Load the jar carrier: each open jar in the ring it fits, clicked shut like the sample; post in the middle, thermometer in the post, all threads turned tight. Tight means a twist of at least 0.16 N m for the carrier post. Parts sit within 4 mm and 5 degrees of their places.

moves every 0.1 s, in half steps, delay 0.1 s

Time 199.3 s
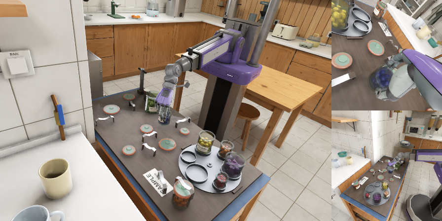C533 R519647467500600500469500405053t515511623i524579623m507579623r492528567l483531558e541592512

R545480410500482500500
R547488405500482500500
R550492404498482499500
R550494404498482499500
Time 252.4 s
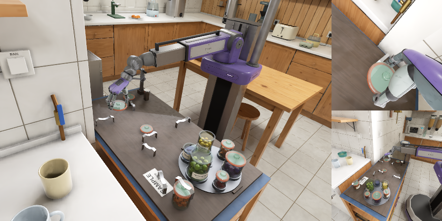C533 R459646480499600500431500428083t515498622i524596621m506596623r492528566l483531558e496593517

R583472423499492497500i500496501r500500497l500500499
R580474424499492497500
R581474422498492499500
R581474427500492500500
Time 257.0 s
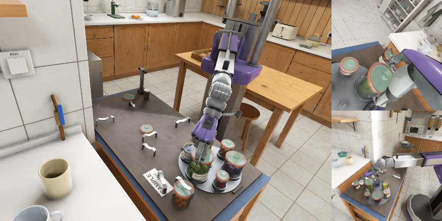C533 R553633391500600499456499410082t515499622i523596621m506596623r492528564l483531556e569582442

R499498502t500499500i500501500r500500499
Rt500499500i500501500m500502500
Rt500495500i500505498m500505500r500500501l500500501
Rt500491500i501507498m501509500r500500503l500501505
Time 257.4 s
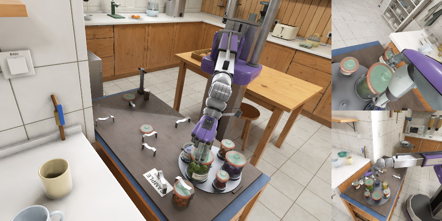C533 R553634390500600500456500410085t515497622i523597621m506598623r493528564l483531556e568582441

Rt500493500m501507500r499502509l500499507
Rt500497500r499501507l500501507
Rt500501500m500499500r499501505l500500504
R501496503m500499500r500501503l500500505
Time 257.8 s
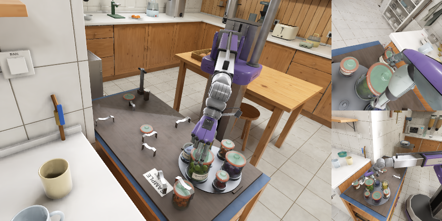C533 R553634390500600500456500410093t515490622i524603619m506605623r492529572l482531563e568582441

R501494503r500501503l500500505
Rr500501503
Rr499501503
Rl500501502
R499496502
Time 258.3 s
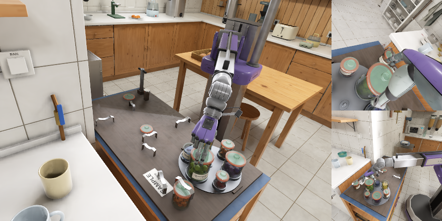C533 R553633390500600500456500410093t515491622i524603619m506605623r491531577l482531568e568581441

R499480502r500500501l500501502
R497464507
R478464530500502500500
R455478556500506500500l500501501
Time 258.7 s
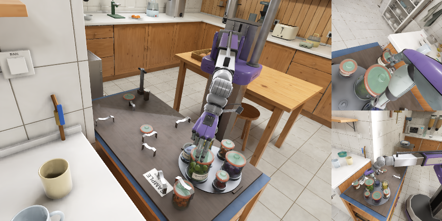C533 R552629391500600500456500410093t515491622i524603619m506605623r491531578l482532570e568578442

R438494575498508499500
R435508580500508500500
R432518583500508500500
R433522581500508500500
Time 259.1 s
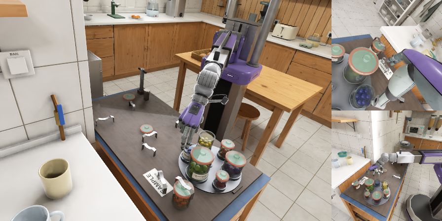C533 R540629406500600500451500413093t515491622i524603619m506605623r491531578l481532570e560577454

R433524581502508501500
R433524581502508501500
R432524583500508500500
R432524583500508500500
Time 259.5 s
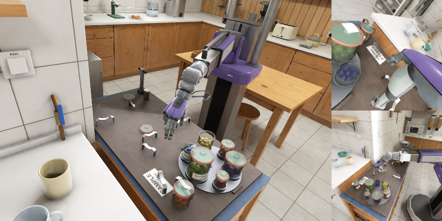C533 R525634423501600500446500416093t515491622i524603619m506605623r491531578l481532570e550582469

R433524581502508501500
R433524581502510501500
R433528581501510503500
R435530580499508502500
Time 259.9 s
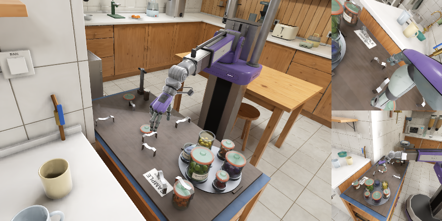C533 R511640440501600500441500419093t515491622i524603619m506605623r491531578l481532570e540586483

R437532577500508500500
R445534568
R460534550502504501500
R474528532502504501500
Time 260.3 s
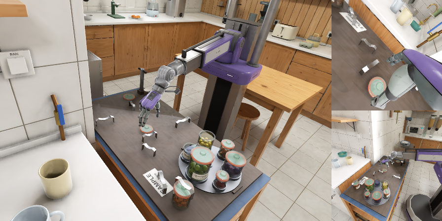C533 R499647454500600500438500422093t515491622i524603619m506605623r491531578l481532570e531592496

R489516515
hold
hold
hold
hold
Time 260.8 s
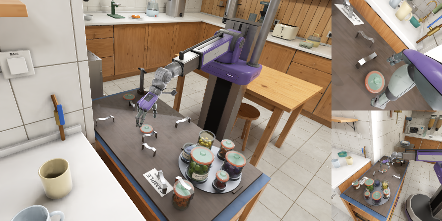C533 R497650457500600500436500423093t515491622i524603619m506605623r491531578l481532570e528596499

hold
R502500501
hold
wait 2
R499512502t500503500i500497501m500496500
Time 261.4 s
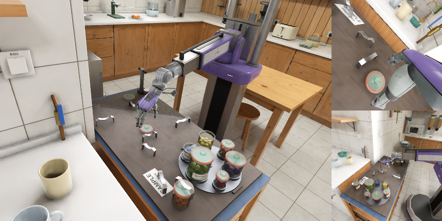C533 R497651457500600500436500423093t515491622i524603619m506605623r491531578l481532570e528596499

R499528502t500506500i500494502m500493500
R499542502t500509500i500491503m500495500
R502546501t500504500i500496501m500495500
R502538501t500504500i500496501m500495500
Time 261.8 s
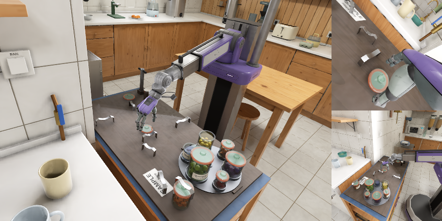C533 R497657457500600500436500423085t515498622i524597621m506599623r491531578l481532570e528600499

R501526503i500499500m500498500r500500499l501500500
R499512502t500508501i500496501m500496501r500500497l501500498
Rt500501500i500498500m500498500r500500499l501500500
Rt500501499i500499500l500500501
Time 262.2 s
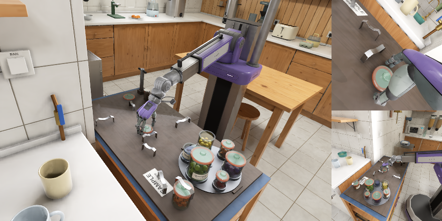C533 R497662457500600500436500423076t515503623i524594622m506595623r491531577l482532569e528605498

R501498503t500498499r500500501
hold
Rt500502500i500490501m500497500
Rt500504500i500488501m500495500
Rt500504500i500489501m500495500
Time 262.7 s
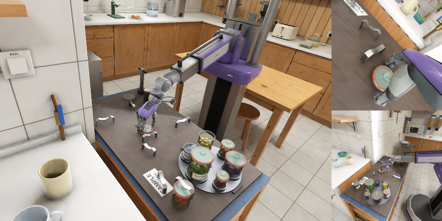C533 R497662457500600500436500423075t515502622i524591622m506593623r491531578l481532570e528606498

Rt500504500i500493500m500495500
Rt500504500i499500500m500495500
Rt500499500i500501500m500495500
Rm500495500
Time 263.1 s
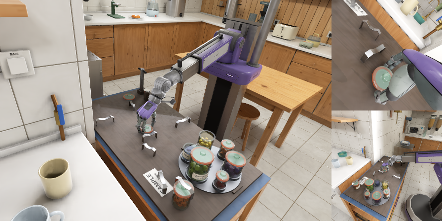C533 R497662457500600500436500423064t515506622i524582623m506587623r491531578l481532570e528606498

Rm500495500
Ri500499500m500495500
Rt500504500i500497500m500499500r500500499
Rt500510500i499495500m500497499r500499497l501500498
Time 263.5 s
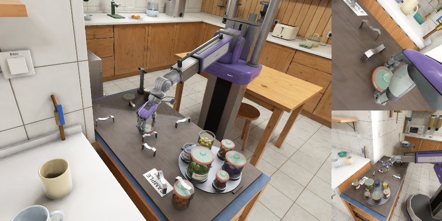C533 R497662457500600500436500423063t516504622i524583623m506582623r491531578l481532570e528606498

Rt500515500i499493500m500495499r500499496l502499496
Ri499493500m500493499r500499496
Rt500515499i499490500m500489499r500499496l502500496
Rr500499496l502500496
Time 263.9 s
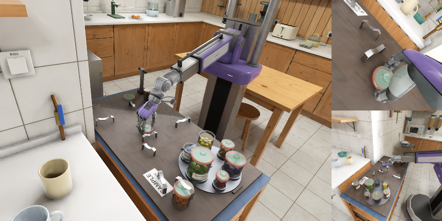C533 R497662457500600500436501423060t516507623i524582623m506582623r491530575l483531566e528605498

Rr500499496
R499490502t500515498r500499496l501499496
R499474502r500499496l500499496
R502450501497500501500
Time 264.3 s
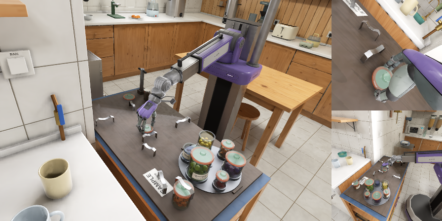C533 R497661457500600501436501423059t516507623i523581623m506582623r492529571l484531562e528605498

R503426499497502501500m500490498r500499496l500500497
R517416486500508500500r500499496
R540420465500520500500
R561436447500530500500i500490499r500500497l500501499
